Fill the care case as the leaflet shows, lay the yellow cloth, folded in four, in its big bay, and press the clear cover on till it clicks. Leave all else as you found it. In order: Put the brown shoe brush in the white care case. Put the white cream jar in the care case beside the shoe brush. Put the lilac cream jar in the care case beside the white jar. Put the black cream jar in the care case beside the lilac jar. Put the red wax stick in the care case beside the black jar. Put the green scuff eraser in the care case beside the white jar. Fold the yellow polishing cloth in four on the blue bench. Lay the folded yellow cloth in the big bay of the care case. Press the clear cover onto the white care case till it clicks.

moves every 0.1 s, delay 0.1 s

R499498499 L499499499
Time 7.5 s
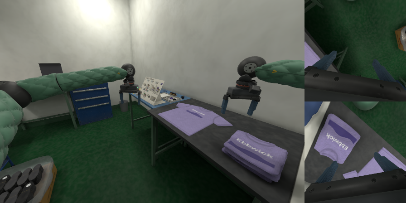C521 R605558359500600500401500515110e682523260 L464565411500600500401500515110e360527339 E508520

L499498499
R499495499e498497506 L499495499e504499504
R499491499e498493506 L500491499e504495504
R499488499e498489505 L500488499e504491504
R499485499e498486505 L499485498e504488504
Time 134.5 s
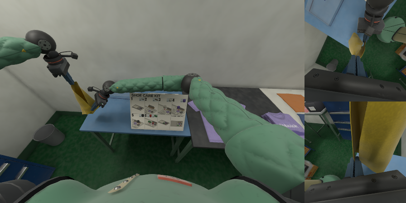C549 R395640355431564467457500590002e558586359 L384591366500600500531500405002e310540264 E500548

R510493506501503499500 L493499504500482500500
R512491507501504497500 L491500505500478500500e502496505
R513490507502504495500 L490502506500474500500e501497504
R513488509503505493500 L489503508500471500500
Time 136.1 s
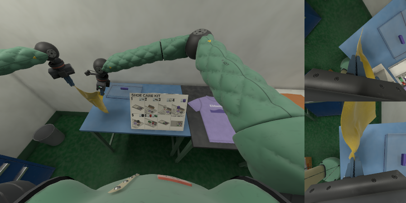C549 R414622377470595496487500599002e553536364 L368608382500600500578500562002e312541269 E500548

R505493513502506486500 L499516508500468500500
R504495512501506487500 L499515508500471500500
R503496511501506487500 L500513508500474500500
R502498510501505489500 L501511507501477500500
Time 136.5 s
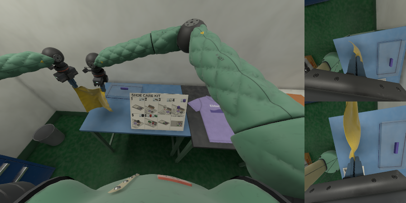C549 R415620383490600499497500600002e541529362 L366616387500600500540500592002e313542273 E500548

R502500509500504490500 L501508507501481500500e505499514
R503502507500504491500 L501505506500486500500
R503502505500503492500 L501503505500491500500
R502501504500502494500 L501502504500495500500
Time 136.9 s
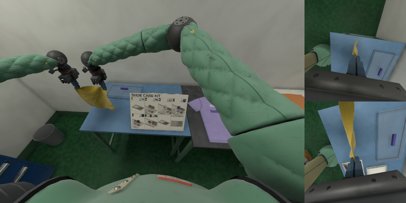C549 R416621387506600499504501600002e532527359 L366621390500600500512499599002e315542276 E500548

R501501502500502496500 L501500502
R501500501501502497500 L501499501
hold
R502498499500500500500
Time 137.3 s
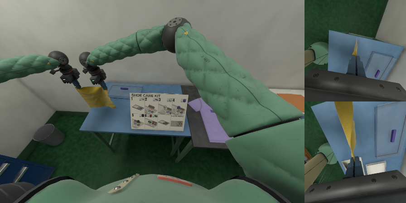C549 R416622389513599499507500600002e527527358 L366622392500600500507500600002e315542277 E500548

hold
hold
hold
hold
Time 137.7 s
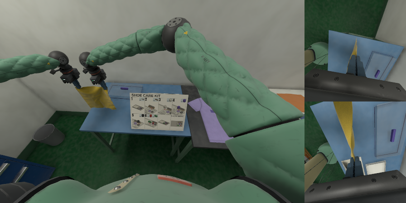C549 R416622389514599499507500600002e527528358 L366622392500600500507500600002e315542278 E500548

hold
hold
hold
hold
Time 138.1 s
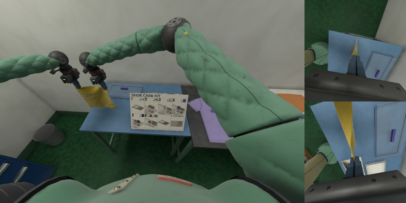C549 R416622389514599499507500600002e527528358 L366622392500600500507500600002e315542278 E500548

hold
hold
hold
hold
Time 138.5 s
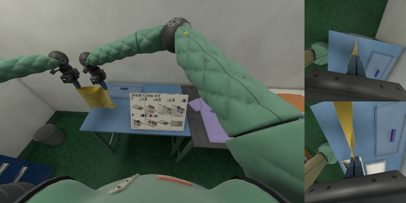C549 R416622389514599499507500600002e527528358 L366622392500600500507500600002e315542278 E500548

R502506491e491507498 L501505491
R503513483 L500512483
R503516478 L499515479500499500500
R504517478 L500515478
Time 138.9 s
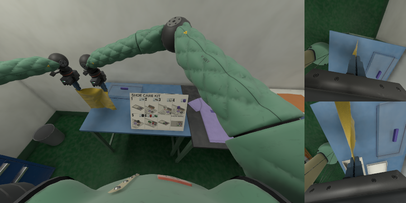C549 R417625386514599499507500600002e527527358 L366625389500600500507500600002e314543275 E500548

R504517478 L500516478
R504517478 L500515478
R502516478 L500514478
R500516477 L500515477
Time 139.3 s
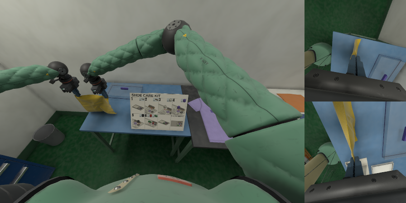C549 R418633377514599499507500600002e527530359 L365632380500600500507500600002e312546268 E500548

R500515477 L499514477
R500514476 L499513477
R499513476 L500513477
R499513476 L500514476
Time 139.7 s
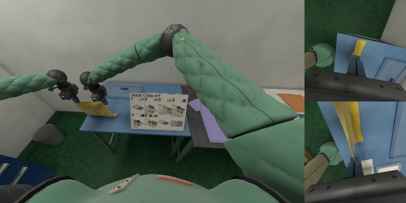C549 R417641367514599499507500600002e526533359 L365640370501600500507500600002e310549261 E500548

R500513477 L500513477
R500513477 L500513477
R500514477 L500514477
R500514476 L499514475
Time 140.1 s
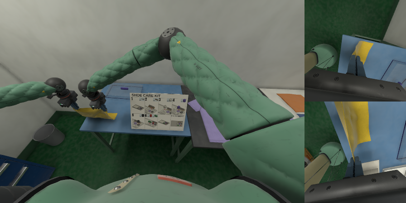C549 R417647357514599499507500600002e523535359 L364646361500600500507500600002e308550254 E500548

R500514476 L499514476
R499513476e490520498 L500513477
R500512478e495530500 L500512478
R500510482e497527500 L500509482
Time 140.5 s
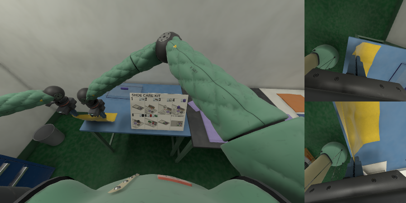C548 R416654347514599499507500600002e521539358 L364653351501600500507500600002e307552247 E500548

R501505490 L501505489
hold
hold
hold
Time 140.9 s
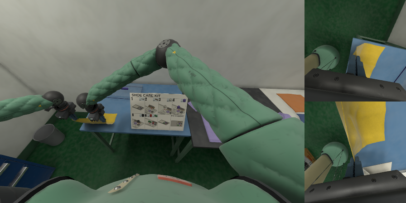C548 R416657343514599499507500600002e521545359 L363656346501600500507500600002e307552244 E500548

R501498498
hold
R501498498
R501498498
hold
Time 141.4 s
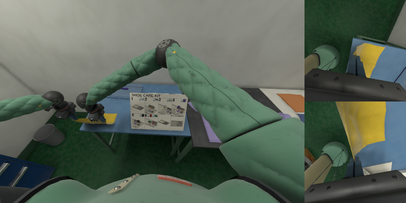C548 R416657343514599499507500600002e521545359 L363656346501600500507500600002e307552243 E500548

hold
hold
R502501509 L501501509
R503504519500500499500 L502504520e503499531
R503505525 L503506527e505498538
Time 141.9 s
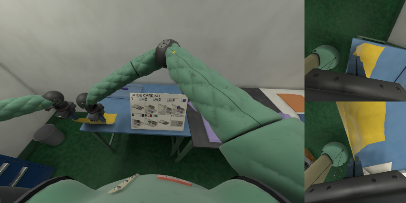C548 R416657344514599499507500600002e521545359 L363657348501600500507500600002e307552246 E500548

R502506527 L503505530
R502507525 L502506527
R502507523501500499500 L502507526
R502509521 L503509524
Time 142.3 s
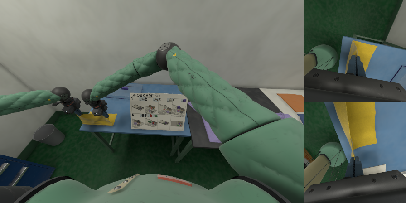C549 R416661355515599498507501600002e522548359 L364660360501600500507500600002e309551258 E500548

R502511520500500499500 L503511522
R502514519 L502514520
R502515516e494530497 L501515518
R501515512501500499500e498536496 L502516515
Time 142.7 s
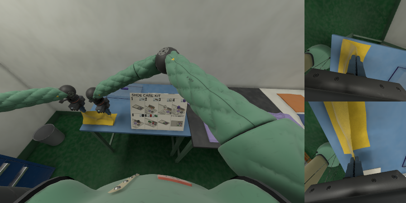C549 R417666365516599498507501600002e521553358 L365666370501600500507500600002e312553270 E500548

R502517510 L502518511
R501517509 L501518509e510505526
R500516508 L501517507
R501517507 L501517507
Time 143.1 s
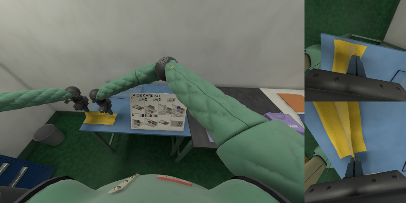C549 R417674370518598498507500600002e521563357 L365675376501600500507500600002e315554278 E500548

R502518506500500499500 L502519507
R501516506e491529492 L502517507
R501514505e495534492 L501514506
R502508503e496525493 L501508502
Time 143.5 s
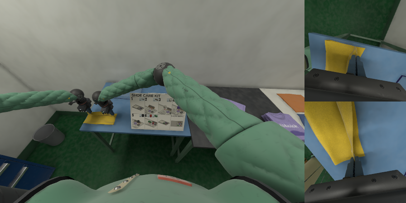C549 R417682373519598498507501600002e519571356 L365683380501600500507500600002e318557284 E500548

hold
hold
L501498498
hold
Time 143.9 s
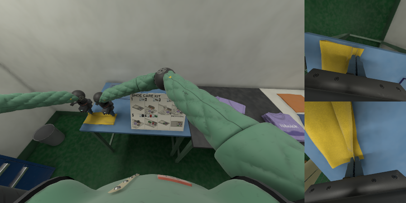C549 R417685374518598498507500600002e520576355 L365686380500600500507500600002e319558286 E500548

R501499500
hold
R502499501 L501498500
R502500503 L501499502
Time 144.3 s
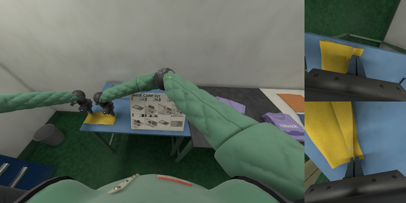C549 R417685374518598498507500600002e520576355 L365686381501600500507500600002e319558286 E500548

R501500504 L502500504
R501500505500500500511 L502500504500500500511
R501500505 L501500504
R502500505501500500524 L500500504500500501524
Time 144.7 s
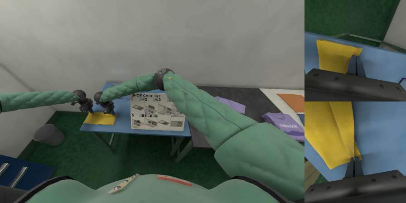C549 R417686376519598498507501600002e520576355 L365687382501600500507500600002e320559288 E500548

R502498505 L501499505
R502497507 L502498506
R501496507 L502497507
R501494506 L502496507
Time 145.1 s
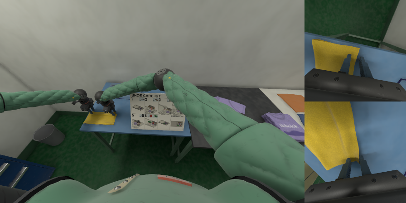C549 R417686379519598499507500600026e520577354 L365687385500600500507500600026e321559290 E500548

R501490505500500500500 L501491507
R502484504 L501486506
R502477502 L501479504
R501470500 L501472501
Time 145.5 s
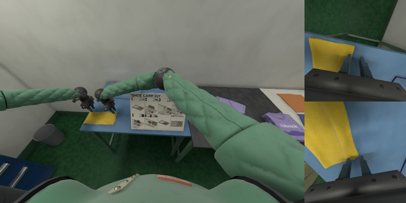C549 R418682382519598499507500600026e520575355 L366684388500600500507500600026e322559291 E500548

R504466493 L503469497500503500500
R509462484500500501503 L508469493500507500505e498492497
R516469470500500503500 L512476488500515500500e499493499
R522482456500501505506 L515487484500526500508e499498498
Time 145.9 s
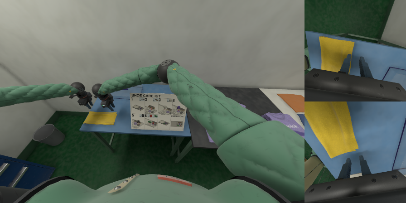C549 R419668379518598499507500600026e526565358 L367672388500600500512500599027e319555287 E500548

R527490448500501505500 L516495482500532500500e499501498
R528492446500501506500 L516498480500534500504e500501500
R532494445499501506500 L516500480500535500500e501502502
R536494449499501506505 L516499481500534500504e501502502
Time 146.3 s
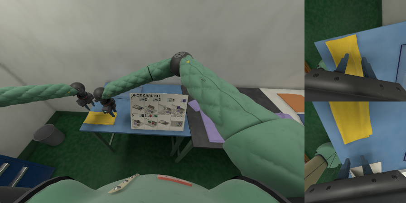C549 R429662359510600500508499600032e541559363 L373669381500600500554500584039e317553284 E500548

R542496455500500505500 L517500482500534500500e502502504
R548497461 L518501483500534500504e503500507
R554498468499500501500 L519503484500533500500e503502507
R559500475499501501505 L520504485500533500503e504504509
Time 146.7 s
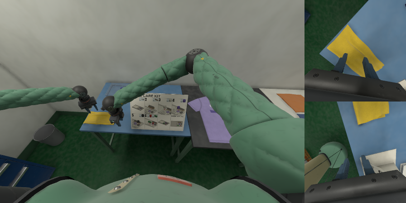C549 R446661339503600500508499600037e559556365 L380670373500600500589500546047e317552282 E500548

R560501479 L519505486500532500500
R561502480500500501500 L518505489500530500500
R560501482e552498493 L513503492500521500500
R558501482500500500503e548497491 L506500496500509500500
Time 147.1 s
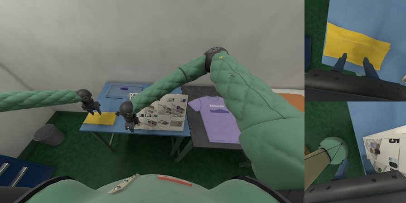C549 R472661330500600500509500600042e581555363 L387673368500600500600500499050e317553284 E500548

R549501484499500500500e543496491 L501499498
R536500488
R521499493500500500500
R510500497
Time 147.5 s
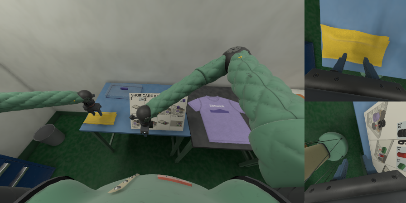C549 R492661323499600500508500600045e600553360 L388673367500600500600500491050e316554285 E500548

hold
hold
hold
hold
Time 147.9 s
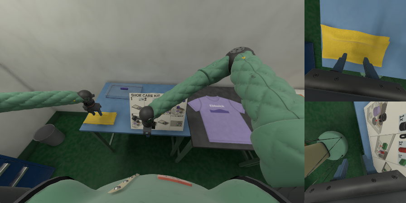C549 R494662323500600500509500600045e602553359 L388673367500600500600500491050e317554285 E500548

hold
R501499500
hold
hold
L500500499500500500504
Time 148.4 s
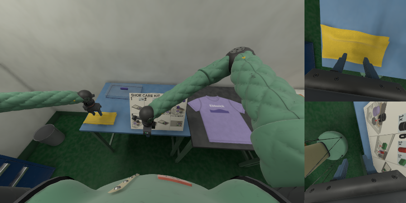C549 R494662323500600500509500600045e602553359 L388673367500600500600500491050e317554285 E500548

L499511500500498500500
L497523500500496500506
L497529499500495501500e509510518
L497528500500496501500e509509518
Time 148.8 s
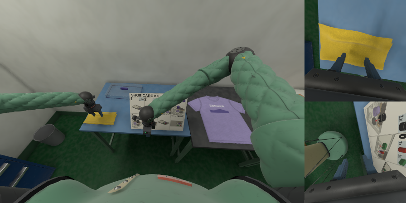C549 R494662323500600500509500600045e602553359 L387679368501600500600499494056e317556286 E500548

L499522500
L500514499
L501505498
L501500498
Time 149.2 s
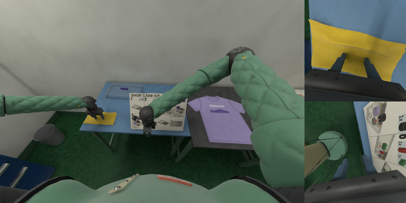C549 R494662323500600500509500600045e602553359 L387689368500600500600500498055e320559290 E500548

hold
hold
L501501498500500500492
L501501498500500500490
R501499499 L501501497500500500490
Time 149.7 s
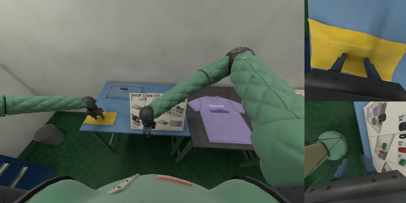C549 R494662323500600500509500600045e602553359 L386689368500600500600500498056e320559291 E500548

L501502497500500500490
L500502497500500500490
L500501496500500500490
L501501497500500500490
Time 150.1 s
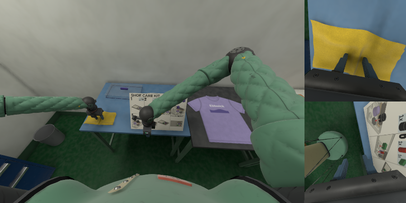C549 R494662323500600500509500600045e602553359 L386689368500600500600500498036e319559290 E500548

L501502497500500500490
R501499499 L501502498500500500493
L501501499499500500490
L501501499499500500490
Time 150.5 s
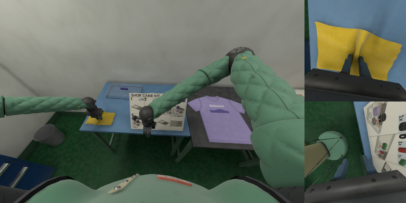C549 R494662323500600500509500600045e602553359 L386689367500600501600500498021e319559290 E500548

L500502500500500500491
hold
L500501500500500501495
L501502500500500501495
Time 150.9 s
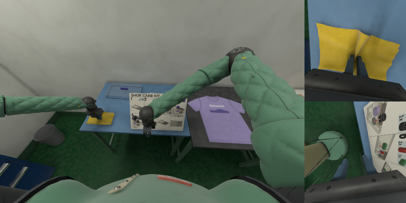C548 R494662323500600500509500600045e602553359 L386689367500600500600500498010e319559290 E500548

L501502501
hold
hold
hold
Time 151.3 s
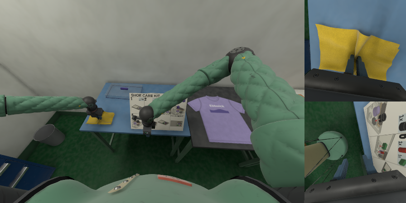C548 R494662324500600500509500600045e602553359 L386689368500600500600500498009e320559291 E500548

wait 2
L500491499
L500481498
L501474498
L502472498e497490496
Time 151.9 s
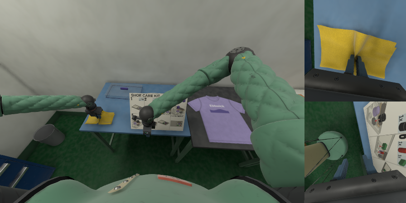C549 R494662323500600500509500600045e602553359 L386685367500600500600500498008e319558288 E500548

L501472498e499490499
L502475499
L501485499
hold
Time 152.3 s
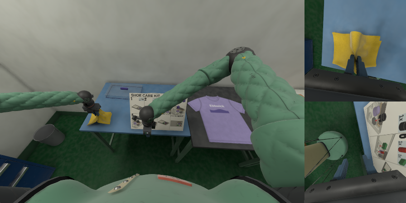C549 R494662323500600500509500600045e602553359 L387674368500600500600500498008e317554285 E500548

hold
hold
L501498499
hold
L501493499
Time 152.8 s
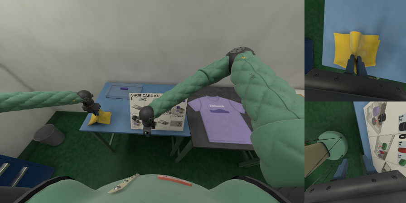C549 R494662323500600500509500600045e602553359 L387674367500600500600500498008e317553284 E500548

L502485500
L503478501
L503473502500501500500
L503470502
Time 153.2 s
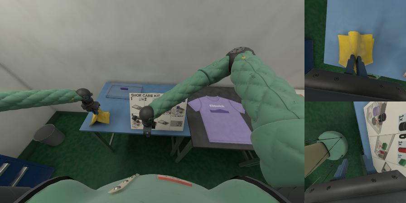C549 R494662323500600500509500600045e602553359 L387669368500600500600500498008e316552283 E500548

L504470501
L505471502e501491504
L506470505
L510471508
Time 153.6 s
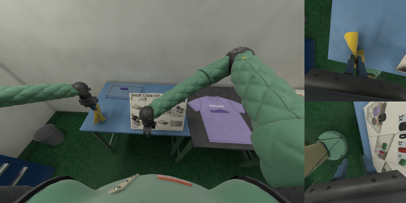C549 R494662323500600500509500600045e602553359 L388657369500600500600500497008e315549280 E500548

L514474511
L518478516
L522484520
L525490523500501500500e518495537
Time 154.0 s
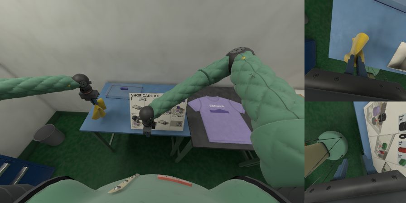C549 R494662323500600500509500600045e602553359 L394646375500600500600500497008e317546285 E500548

L527494525e520495539
L527496525e521498538
L527498524e524500540
L527498524
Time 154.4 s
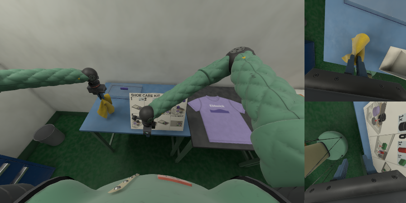C549 R494661323500600500509500600045e602552359 L405643386500600500600500496008e324543299 E500548

L528498525
L527500524
L528497526501501500500
L528497525e528501533
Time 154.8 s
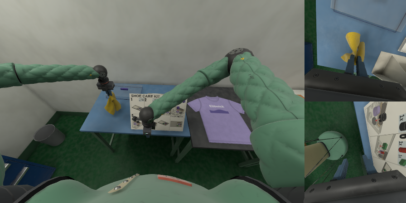C549 R494663323500600500509500600045e602554359 L417645397500600500600500496008e333545312 E500548

L527498525e529501533
L527497525e530502532
L528496525e530504531
L527499524e530508529
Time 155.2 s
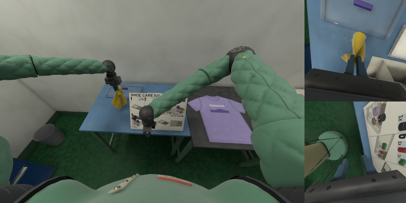C549 R494661323500600500508500600045e602552358 L428642408500600500600500495008e344542324 E500548

L526498523e531505528
L522499519500501500500
L517496516
L511498509
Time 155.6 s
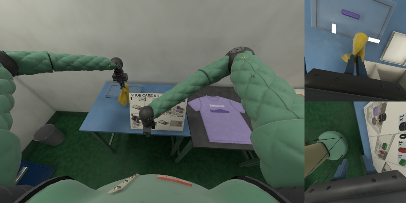C549 R494661323500600500509500600045e601552358 L439642418500600500600500495008e354543334 E500548

hold
hold
hold
hold
